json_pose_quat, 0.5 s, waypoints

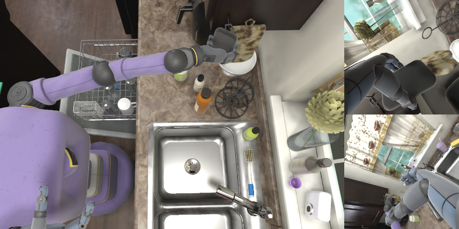R 360 -101 647, 43 89 12, 86 -37 -37, 83, tips 17 -11 104, 26 92 107, 7 92 107. L 773 390 462, 49 84 -24, -86 50 0, 76, tips 16 9 105, 26 -82 107, 7 -82 107. Camera 586 -75 1198, 1 28 -96, 100 -2 0
{"right": {"position": [0.360, -0.101, 0.647], "rotation": [0.509, -0.620, -0.241, -0.547], "gripper": 0.083, "thumb": [0.017, -0.011, 0.104], "index": [0.026, 0.092, 0.107], "middle": [0.007, 0.092, 0.107]}, "left": {"position": [0.773, 0.390, 0.462], "rotation": [0.534, -0.392, 0.683, 0.307], "gripper": 0.076, "thumb": [0.016, 0.009, 0.105], "index": [0.026, -0.082, 0.107], "middle": [0.007, -0.082, 0.107]}}

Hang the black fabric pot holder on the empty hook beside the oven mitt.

{"left": {"position": [0.773, 0.390, 0.456], "gripper": 0.061, "thumb": [0.016, -0.009, 0.109], "index": [0.026, -0.066, 0.106], "middle": [0.007, -0.073, 0.107]}}
